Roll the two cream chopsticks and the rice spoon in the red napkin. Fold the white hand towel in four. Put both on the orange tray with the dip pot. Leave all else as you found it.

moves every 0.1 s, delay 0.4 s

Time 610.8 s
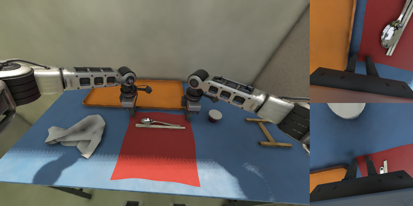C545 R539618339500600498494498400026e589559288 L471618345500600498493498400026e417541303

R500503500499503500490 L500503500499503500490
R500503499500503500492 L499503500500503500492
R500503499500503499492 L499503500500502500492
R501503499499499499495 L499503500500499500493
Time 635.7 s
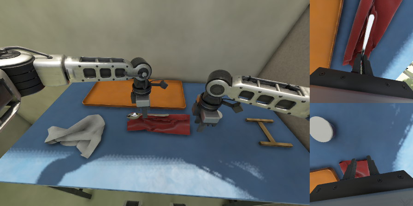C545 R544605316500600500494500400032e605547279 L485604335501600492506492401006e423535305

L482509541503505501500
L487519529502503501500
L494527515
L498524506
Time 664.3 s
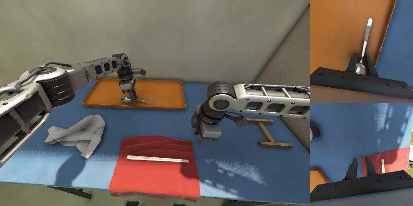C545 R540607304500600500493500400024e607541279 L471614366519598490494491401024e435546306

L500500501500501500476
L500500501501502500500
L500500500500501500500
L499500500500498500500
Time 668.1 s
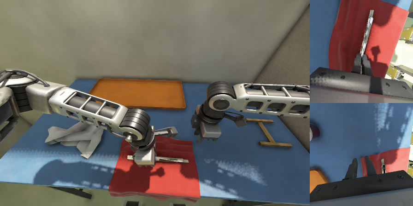C545 R540607305500600500493500400030e607540279 L497614288520598499494500400029e417545302

R490508501 L463490527499500507500e476479491
R494512501 L457500531500500509500e477487489
R497514500 L456506532500500510500
R499513500 L458511530499500509500
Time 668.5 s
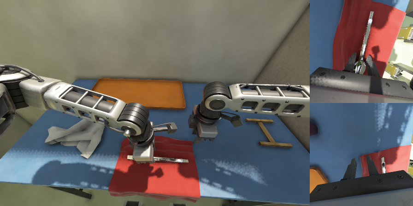C545 R537608305500600499493499400030e605541281 L495609290517598499494500400030e415541302

R500511500 L472519519499500506500
R500509500 L488526508
R500509500 L497522503
R500510500 L500514500
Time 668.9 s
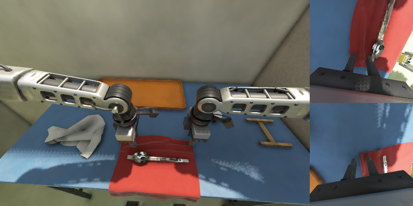C545 R534612305500600498493498400030e602543284 L477607303505600498494499400030e405535297

R500506500 L501506500
hold
hold
R501503500500501500470 L500503500500501500470
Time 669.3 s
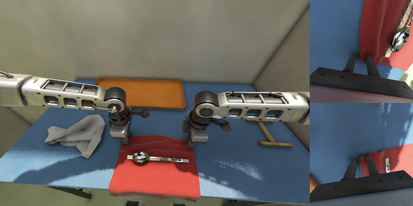C545 R534617305500600498493498400030e601546284 L469617309500600497494497400030e403539296

R501503500500502500500 L500503500500502500500
R501504500500502500500 L500503500500503500500
R500504501500502500500 L500503500
R500504501500500500500 L500503500500499500500
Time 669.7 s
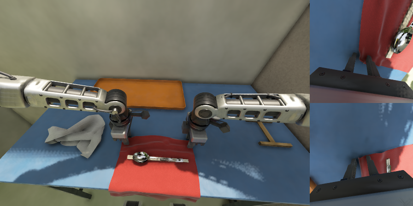C545 R534618305500600498493498400030e601546284 L469618309500600498494498400030e403539296

R501504500500497500500 L500503500500497500500
R501504500
hold
hold
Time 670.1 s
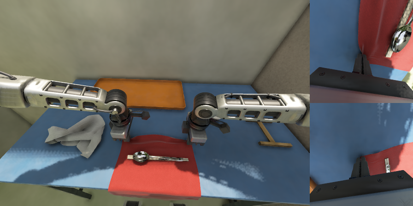C545 R534618305500600498491498400002e601546284 L469617309500600498491498400002e403539296

hold
R501501503 L500501502
R501498507 L500498507
R501497517 L501497518
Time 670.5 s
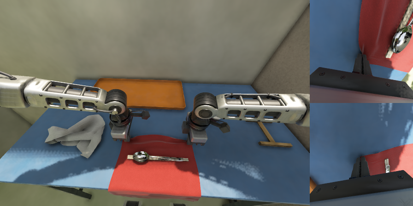C545 R534618305500600498493498400002e601546284 L469617309500600498493498400002e403539296

R501497527 L502497527
R501498533 L503499532
R502499535 L503499535
R502499535500500500500 L502499536
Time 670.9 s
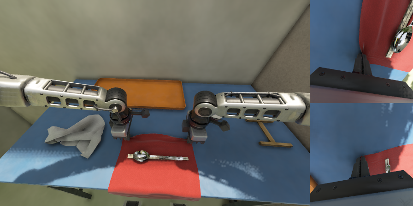C545 R534617307500600498494498400002e601546284 L469617311500600498493498400002e403539296

R502500535 L502500535e514498507
R502500532 L502500532
R502500529 L502500529
R501500522 L501501522
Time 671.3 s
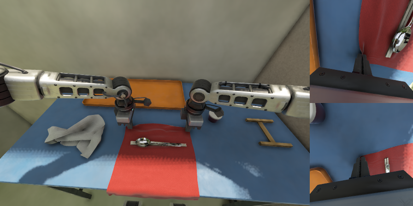C545 R535616322500600497493497400002e597546287 L470616326500600497493497400002e407539299

R501500515 L501500515
R501500508 L500500508
hold
L500500500
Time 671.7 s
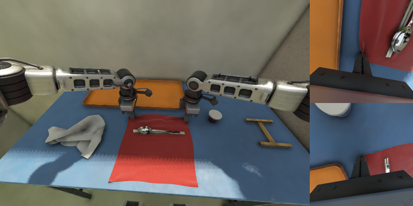C545 R536617336500600497493497400002e590546291 L471617340500600497493497400002e415540302

hold
R500500500
R500499499 L500499499
R500494496 L500494496
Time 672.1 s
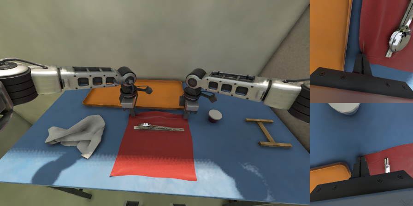C545 R536617338500600498494498400002e589546292 L471617342500600498493498400002e416540303

R499487490e506490499 L499487490
R498480478 L499480478
R498477466 L498477467
R498487459 L498486460
R498500458 L497500458499499500500
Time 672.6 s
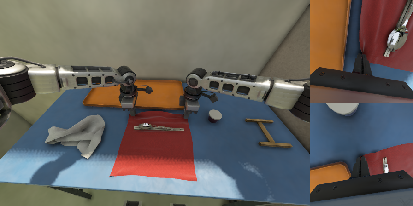C545 R536615337500600498493498400002e589546292 L471615341500600498493498400002e416539302

R498511465 L498511465
R499516474 L499516475
R499515483 L499515484
R499511490 L499512490
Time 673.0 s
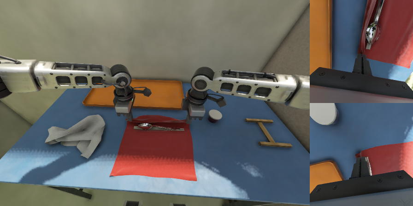C545 R535608320500600498493498400002e598542287 L470608324500600498494498400002e406535298

R500507495 L499507495
hold
hold
hold
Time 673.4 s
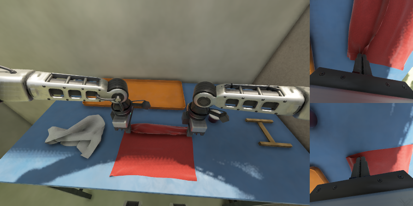C545 R535614311500600498493498400002e600544285 L470614316500600497494497400002e404537297

hold
hold
R500499500500500500526 L500499500500500500526e501496501
R499498499e500496501 L500498499
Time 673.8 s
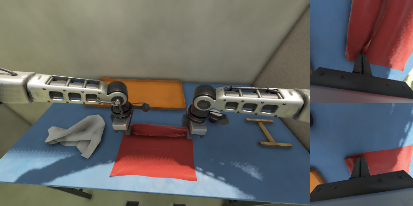C545 R535615311500600498493498400002e600545285 L470615315500600497494497400002e404538297

R499498493 L500498493
R499498485 L499499485
R499498477 L498498476
R498497470 L496497468501500502500
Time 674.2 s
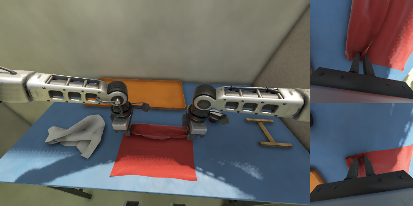C545 R535614311500600498493498400029e600545285 L470614315500600497494497400027e404537297

R497496459501500500500 L493496458502500505500
R496496450502500499500 L491496450502500508500
R495496447503500499500 L490496447503500509500
R495498450e497507501 L490499449503500509500e515504509
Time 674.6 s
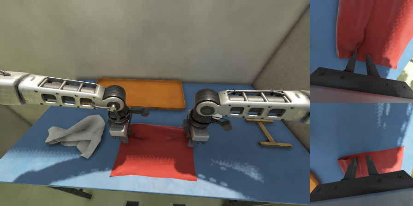C545 R534613301500600498493498400028e602545283 L469613305499600498494498400028e401537295

R496507462501500500500e495510502 L492507462502500507500
R498516477e495514500 L496515477
R499516490e497511499 L498515489
R499512497 L499511497
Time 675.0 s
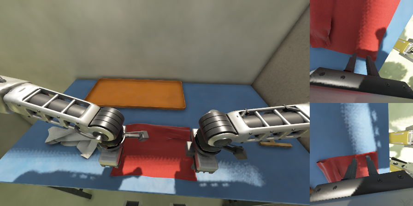C545 R532612281500600502494502400028e604547281 L465612285488599502494502400028e402537296

R500507500 L500506500500500501500
hold
hold
R500502501500501500472 L500503501499501500472
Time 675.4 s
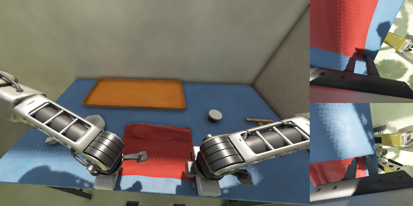C545 R531617272500600502493502400028e602551281 L463617276484599504494503400028e407542298

R500502501500502500500 L500503501499502500500
R500502500499502500500 L500503500499502500500
R501502500499502500500 L500503499499502500500
R501502500500499500500 L500503499499500500500
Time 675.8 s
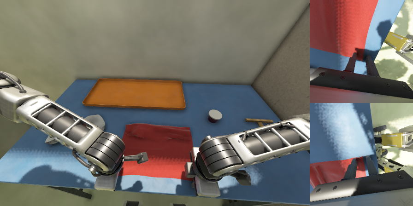C545 R531618273500600503493503400022e601552282 L463617276483598504493503400010e408542299

R501502500500497500500 L500503500500497500500
hold
hold
hold
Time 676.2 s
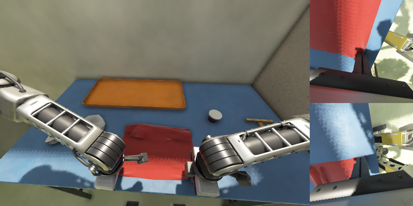C545 R531618273500600503491503400002e602552281 L463617276483598504491503400002e408542299

R501497503 L500498503
R501490508 L500491507
R501480517 L501482517
R502474525 L502475525
R503471532 L503471532
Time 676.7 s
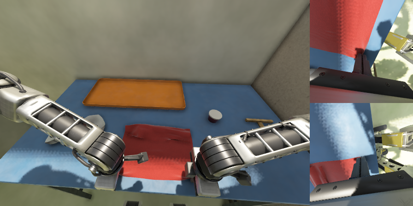C545 R531618273500600503493503400002e602552281 L463617276483598504493503400002e408543299

R503470537 L503470537
R503472541 L503472541
R504477543 L504476544
R504481545 L504481546e505486502
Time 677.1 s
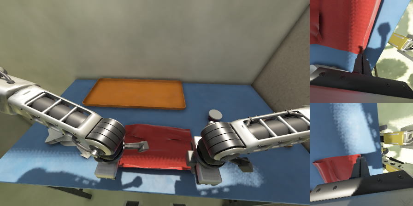C545 R532610279500600503493503400002e603546282 L464610283483598504493503400002e406536298

R503485547 L504486547e509489504
R503493549 L504493548
R504500550e488497510 L504500549
R504507549e486498511 L504507549
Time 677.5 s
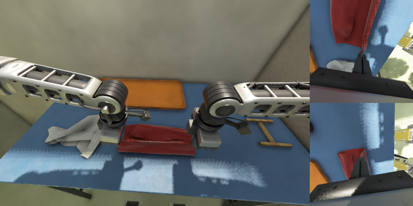C545 R533598297500600502493502400002e604538282 L465598301483598503494502400002e404528297

R504513547 L504513547
R504516542 L504516542
R503517537 L503517537
R502516530 L503517530
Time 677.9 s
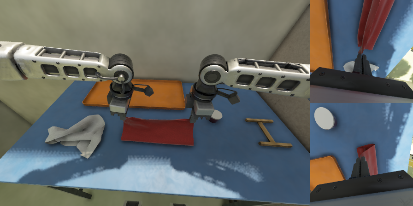C545 R535594321500600502493502400002e598535288 L467594325483598503494502400002e411526301

R502516524 L502516523
R502516520 L502516519
R502515518 L502516519
R501514515 L501514516
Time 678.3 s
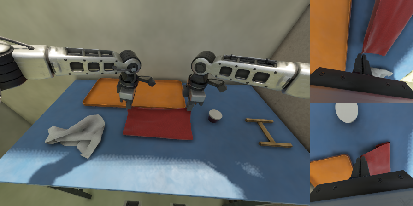C545 R537600337500600502493502400002e593538291 L469600341483598503494502400002e418530304

R501511512 L501510512
R500505507 L501506506
hold
hold
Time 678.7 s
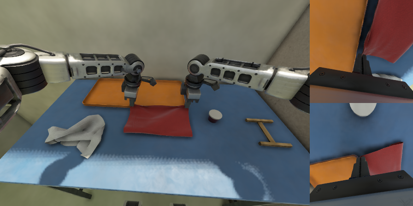C545 R538607347500600502493502400002e587541294 L470607351483598503493502400002e425535306

hold
hold
R500499500500500500540 L500499500500500500540
R500498500500500500540 L500497501500500500540
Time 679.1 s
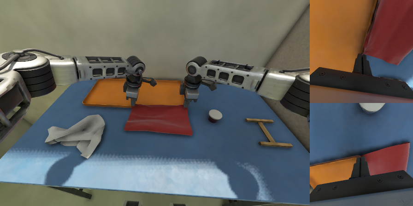C545 R538610350500600503493503400002e584543295 L470610354483598504493503400002e427537306

R500496504500500500540 L500496504500500500540
R501495504500500500520 L500495504500500499528
R500494486499500500500 L499494488499500496500
R499494466e522495490 L498494468499500494500
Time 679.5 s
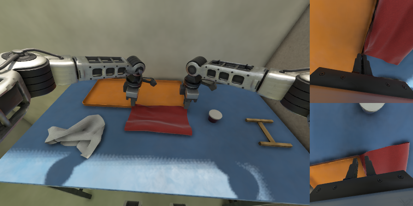C545 R538609350500600503493503400042e584543295 L470609354483598504493503400034e427536306

R498494456499500500500e526493487 L497494457499500493500
R498495453 L496495455498500493500
R498497453498500500500 L496497455498500493500
R499500455 L497500457498500493500
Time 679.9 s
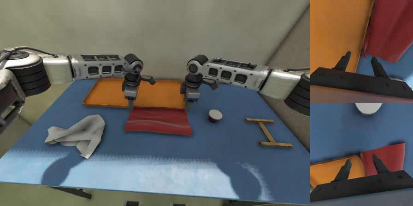C545 R538607344500600502493502400062e588541293 L470607348488599503493502400062e421535304

R499514466 L498514468e482503490
R499527480 L499527482499499498500
R500526491 L500526493
R500519497 L499518498
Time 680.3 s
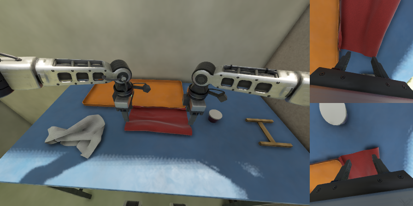C545 R537605324500600501493501400062e598540287 L468605329498600501493501400062e406534298

R500513500 L500513500
R500510500 L500510501
L500505500
hold
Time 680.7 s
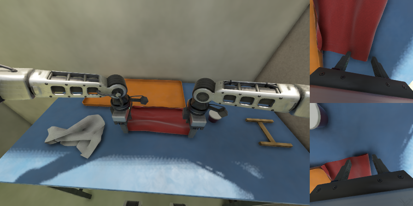C545 R536615318500600500493500400062e599545286 L468615324500600500494500400062e404538297

hold
R499501500499501500460 L500502499499501500460
R499501500499502500460 L501502499499502500460
R498501500500502500460 L502502499499503500460
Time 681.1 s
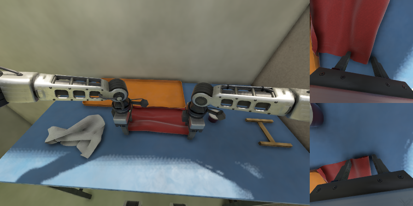C545 R536618318500600501493501400063e599546286 L468617324500600501494501400062e405539297

R498501500500501500490 L501502499499502500490
R498501500499499500492 L501502499499500500492
R499501500499497500494 L501502499500497500493
R499501500 L501502499
hold
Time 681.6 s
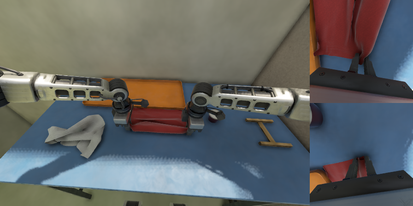C545 R536618319500600501491501400013e598546286 L468617324500600500491501400015e405539298

L501502500499500500500
hold
hold
L500502499
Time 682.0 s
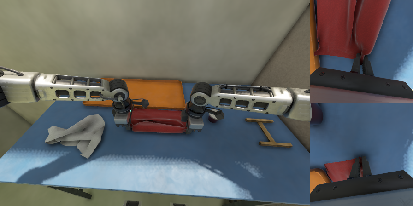C545 R535617319500600500493500400008e598546286 L469617324500600501494501400008e405539298

hold
hold
R500496498 L500496498
R500489496e503490500 L500489496
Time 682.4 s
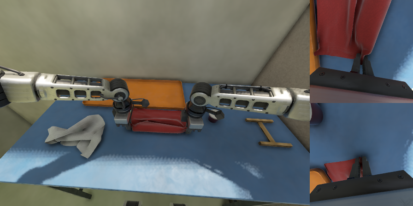C545 R535617319500600500493500400008e598546286 L469617324500600500494500400008e406539298

R500481493e504489499 L500481491
R499477489e505489498 L499476487
R499478487 L499478485
R500482489 L499483486
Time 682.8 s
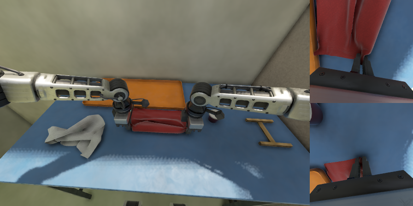C545 R535617318500600500494500400008e598546286 L469617324500600500494500400008e405539297

R500490493 L499490491
L500497497
hold
hold
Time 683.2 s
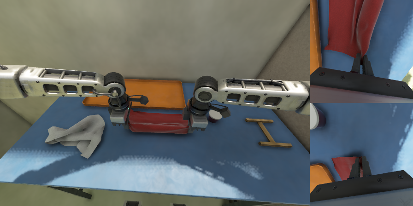C545 R535607313500600500494500400008e601541285 L468607318500600500494500400008e401534295

hold
hold
hold
hold
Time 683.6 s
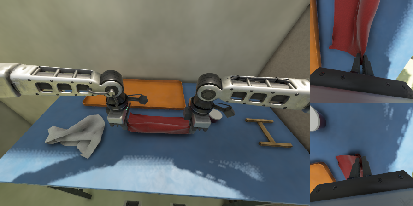C545 R535606312500600500494500400008e601540285 L468605316500600500494500400008e401534295

hold
hold
hold
R499489494 L500488494
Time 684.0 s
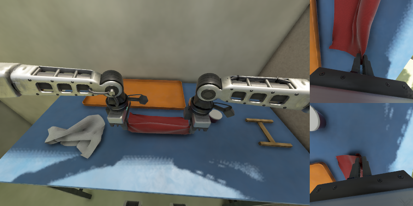C545 R535606312500600500494500400008e601540285 L468606316500600500494500400008e401534295

R499476487 L499476487
R499465481 L499465481
R499463479 L499463479
R500479485 L499479485
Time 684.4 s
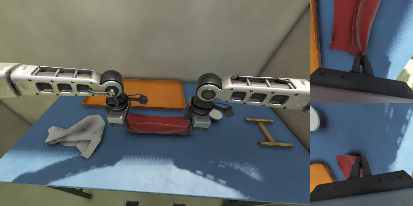C545 R535605312500600500494500400008e601540285 L468605316500600500494500400008e401533295

R500500496 L500500496
R500516517 L501516516
R501524535 L502524535e512507509
R502528542e489509509 L502528542e515510512
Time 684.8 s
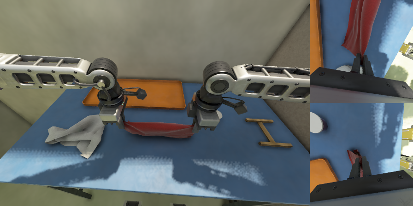C545 R535592305500600500494500400008e603535283 L468592309500600500494500400008e398528293

R503530542 L502529541
R503531540 L502532539
R502532537 L502532538
R501526529 L502526530
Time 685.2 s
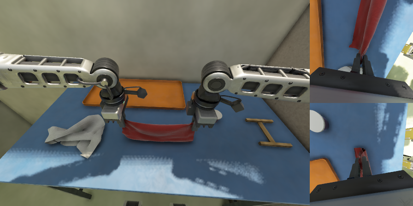C545 R535598313500600499493499400008e600537286 L468597318500600500494500400008e402530296

R501518520 L502518520
R501512514 L501512513
R501509509 L500509509
R500505505 L500505505
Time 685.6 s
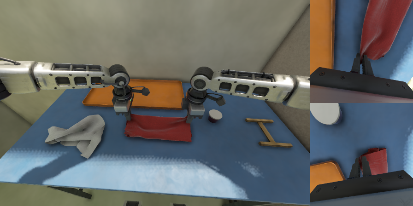C545 R536612330500600499493499400008e593544290 L469611334500600499494499400008e410538300

hold
R500500500
hold
hold
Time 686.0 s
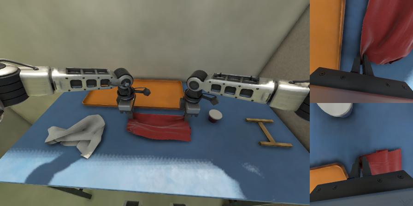C545 R537616335500600499494499400008e591546291 L470616339500600500494500400008e412540301

hold
hold
R500493498 L500494498
R500486496 L500486496
